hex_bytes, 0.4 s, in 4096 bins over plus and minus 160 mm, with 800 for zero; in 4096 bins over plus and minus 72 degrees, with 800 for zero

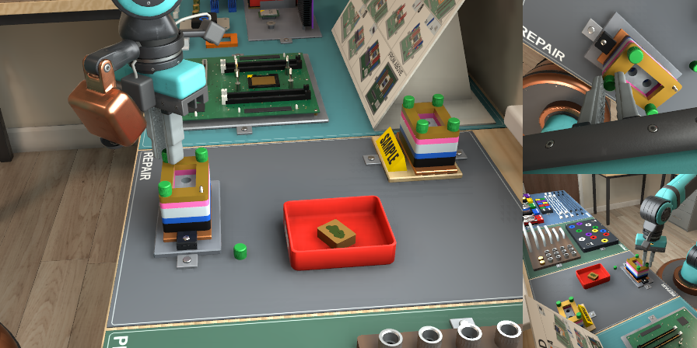R -131 423 710, 0 100 0, 82 0 -57, 14. Camera 506, -2 55 84, 100 3 0

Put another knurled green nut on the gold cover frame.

7FD7FC800800800841FFF
